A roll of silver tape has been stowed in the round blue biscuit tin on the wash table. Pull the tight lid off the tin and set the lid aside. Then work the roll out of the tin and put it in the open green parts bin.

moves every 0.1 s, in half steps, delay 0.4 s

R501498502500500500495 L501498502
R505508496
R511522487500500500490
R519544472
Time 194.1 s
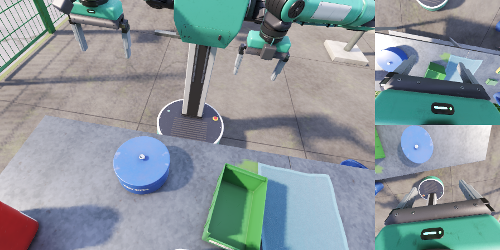C551 R455588374500600500401500515110e416546459 L567603381500600500599500487110e650562421

R527564457500500500489
R533580449
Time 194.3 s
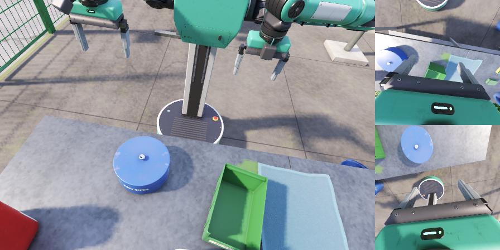C551 R455588374500600500401500515105e416546459 L566603381500600500599500487110e650562421

R534584444498500501489e540536445
R534586444e544538444
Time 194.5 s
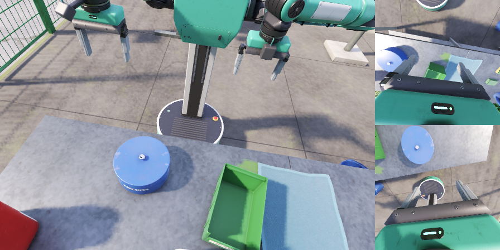C551 R457591372500600500401500515095e417547457 L566603381500600500599500487110e650562421

R536584446498500501487e548544442
R534586446e550552442
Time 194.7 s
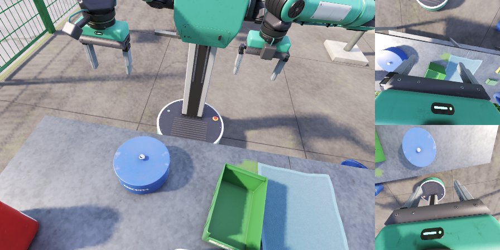C551 R460599367500600501401500515084e420550453 L566603381500600500599500487110e650562421

R533588447499500498489e553556445
R529590450
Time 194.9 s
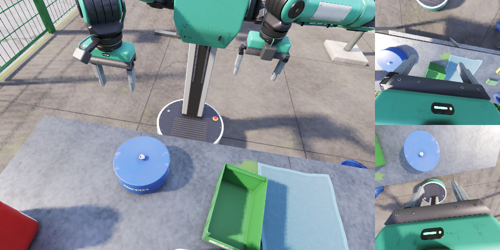C551 R463608360500600500401500515073e423554447 L566603381500600500599500487110e650562421

R528594454498498501497
R524594462
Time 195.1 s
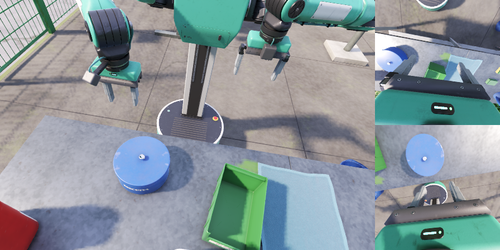C551 R467617354500600500401500515060e428558441 L567603381500600500599500487110e650562421

R519594472498500501500 L499498504
R512580484
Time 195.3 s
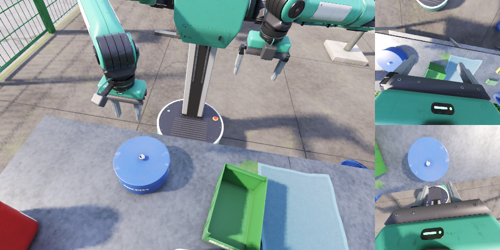C551 R471627348500600501401500515049e433563436 L567603381500600500599500487110e650562421

R505556494
R500530500
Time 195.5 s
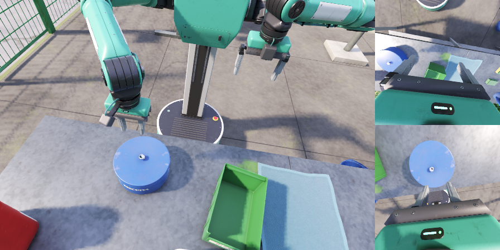C551 R474637343500600501401500514046e438569431 L567603381500600500599500487110e650562421

hold
R499500504
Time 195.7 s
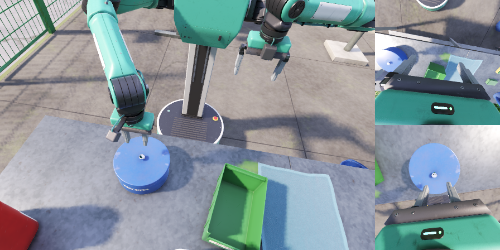C551 R475648341500600501401500514046e442576428 L567603381500600500599500487110e650562421

hold
hold
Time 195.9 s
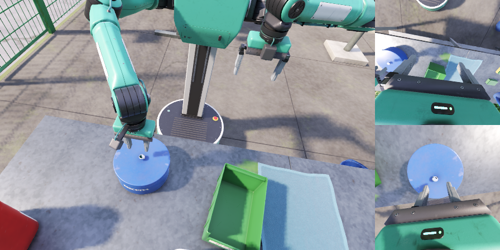C551 R476653340500600500401500514046e443580426 L567603381500600500599500487110e650562421

hold
hold
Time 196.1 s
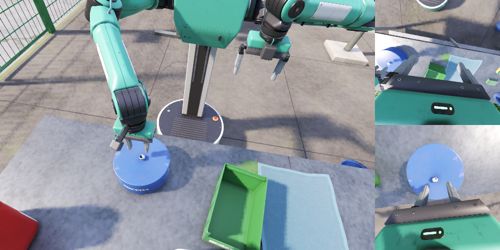C551 R476654340500600500401500514046e443581426 L567603381500600500599500487110e650562421

R499496504
hold
R499496504
hold
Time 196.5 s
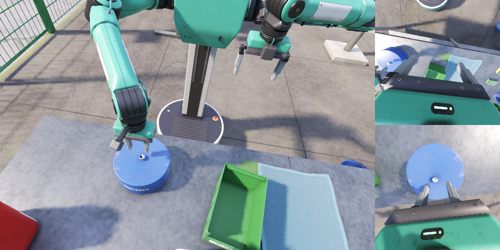C551 R476654340500600500401500514046e443581426 L567603381500600500599500487110e650562421

hold
R501512502500500500497
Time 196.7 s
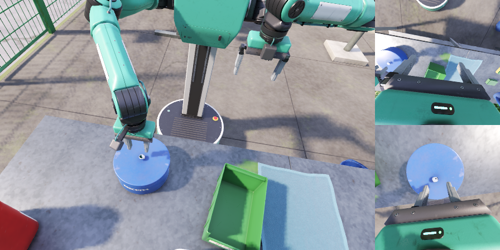C551 R476654340500600500401500514046e443581426 L567603381500600500599500487110e650562421

R502526499500500500496
R506542498
R505548496
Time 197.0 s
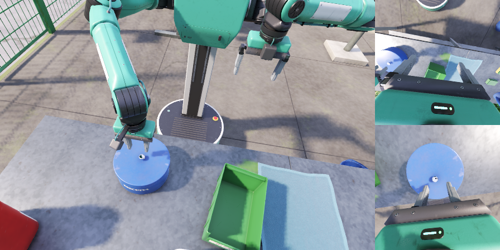C551 R476653340500600500401500514046e443581426 L567603381500600500599500487110e650562421

R504544499
R502534499500500500496e520524490
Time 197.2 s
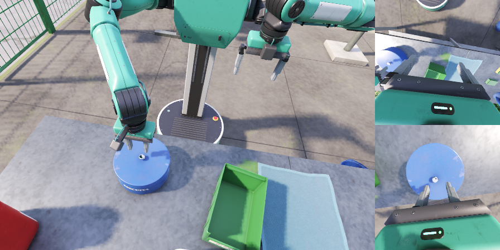C551 R476655340500600500401500514042e443581426 L567603381500600500599500487110e650562421

R502526501
R501520502
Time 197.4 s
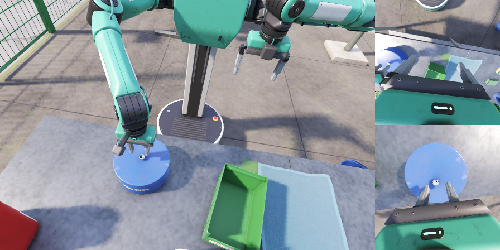C551 R477660339500600500401500514042e444584425 L567603381500600500599500487110e650562421

R499510504
hold
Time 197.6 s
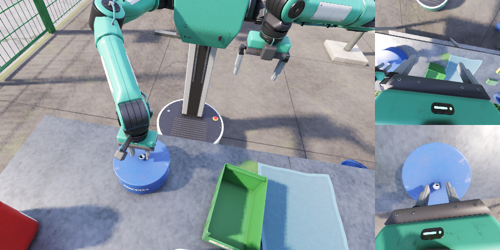C551 R477665339500600500401500514038e445587425 L567603381500600500599500487110e650562421

hold
R499498502499500498462
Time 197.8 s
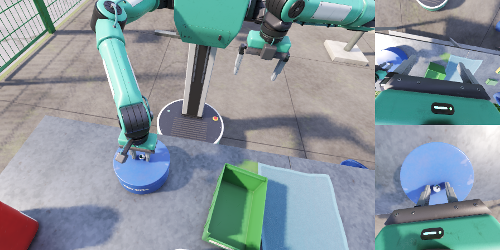C551 R477668339500600501401500514038e446588424 L567603381500600500599500487110e650562421

hold
R499498502
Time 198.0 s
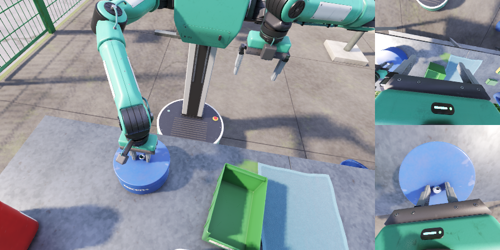C551 R477669339500600500401500514038e446589424 L567603381500600500599500487110e650562421

hold
R499496502
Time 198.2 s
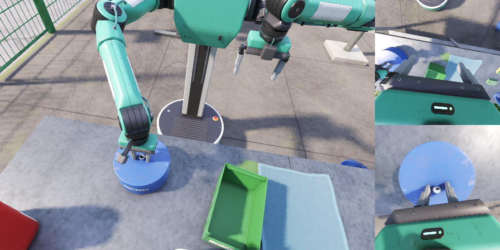C551 R477669339500600500401500514038e446589424 L567603381500600500599500487110e650562421

R499492502
R499484502
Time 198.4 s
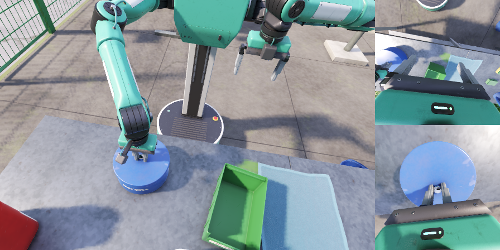C551 R477669339501600500401501514020e446589424 L567603381500600500599500487110e650562421

R499476504
R499468504
R499470504
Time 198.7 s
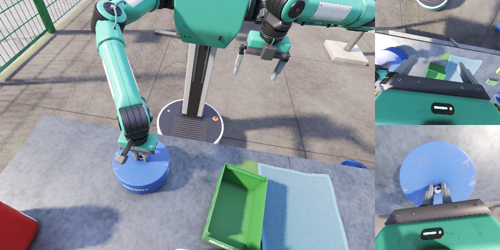C551 R477669339501600500401501514020e446589424 L567603381500600500599500487110e650562421

R501476504
R501486502
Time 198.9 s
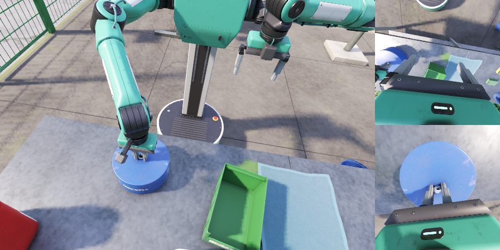C551 R477667339501600500401500514020e446589424 L567603381500600500599500487110e650562421

hold
hold
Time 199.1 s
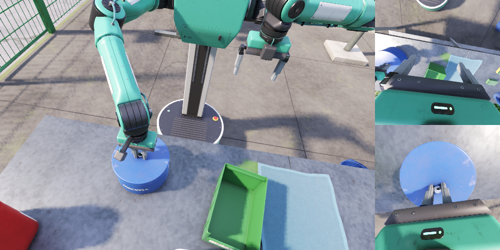C551 R477664339501600500401501514020e445587425 L567603381500600500599500487110e650562421

hold
R486486508
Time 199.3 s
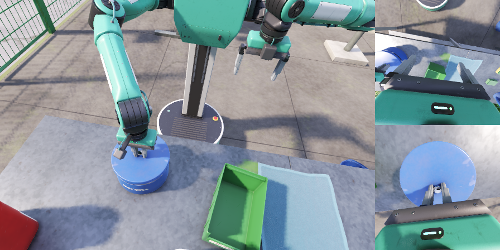C551 R477662339501600500401501514020e445586425 L567603381500600500599500487110e650562421

R468476513
R442470521
R420474527
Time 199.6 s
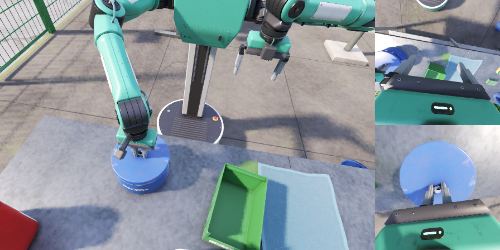C551 R477662339501600500401501514020e445586425 L567603381500600500599500487110e650562421

R404484530e442490529
R399494531e444492531
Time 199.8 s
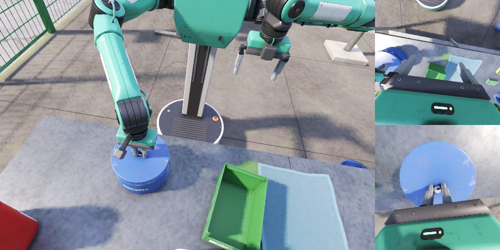C551 R476661339500600500401500514020e444585425 L567603381500600500599500487110e650562421

R399500531
R399498531
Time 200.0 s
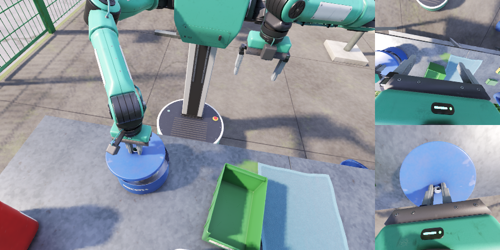C551 R471658341500600500401500514020e440583427 L567603381500600500599500487110e650562421

R399500533
R399502533
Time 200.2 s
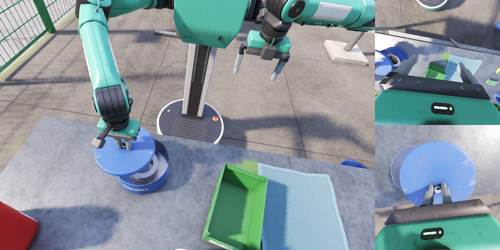C551 R461656343501600500401501514020e432581431 L567603381500600500599500487110e650562421

R405516532
R414536527
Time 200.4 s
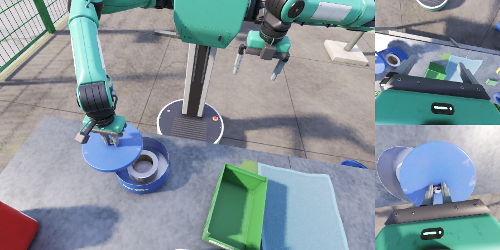C551 R450657347501600500401501514020e426580435 L566603381500600500599500487110e650562421

R439564520e485536506
R466584512e502542491
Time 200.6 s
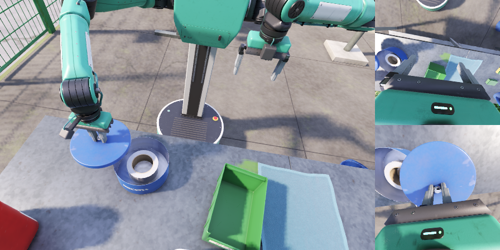C551 R439657350501600500401501514020e419581439 L566603381500600500599500487110e650562421

R487590506499500502500
R499582502
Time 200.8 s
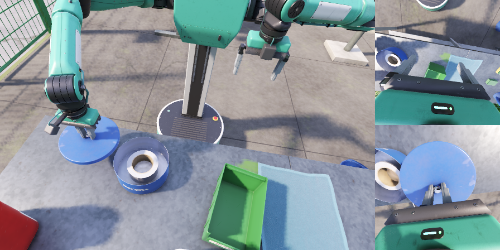C551 R429658353501600500401501514020e414582443 L566603382500600500599500487110e650562421

R503560503
R503538503
